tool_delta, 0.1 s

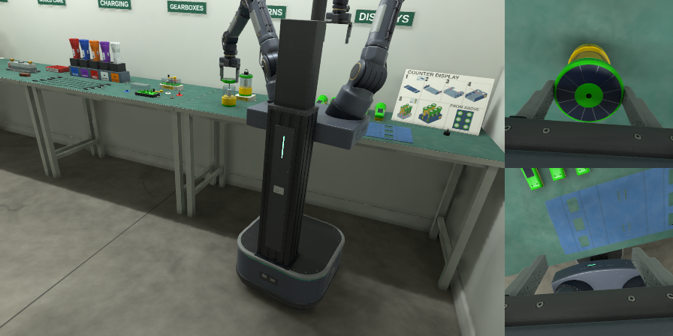R 408 83 1678, 0 100 0, 85 0 -52, 110. L -115 336 1878, 0 100 0, 93 0 -37, 85. Base. Camera 1266, 2 43 90, 100 -5 0

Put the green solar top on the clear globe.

R500500500500500500500 L499500506500500500489 B500500500
